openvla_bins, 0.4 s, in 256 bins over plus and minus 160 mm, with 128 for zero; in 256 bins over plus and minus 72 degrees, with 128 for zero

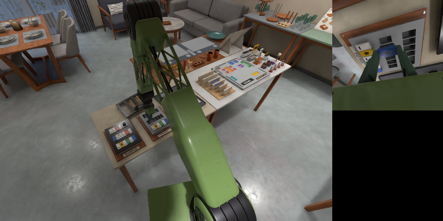R -128 50 1147, 1 65 76, -56 -63 55, 44. Head -11 49. Camera 987, 0 -66 -75

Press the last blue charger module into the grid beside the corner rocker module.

123 136 129 128 128 128 90 128 128
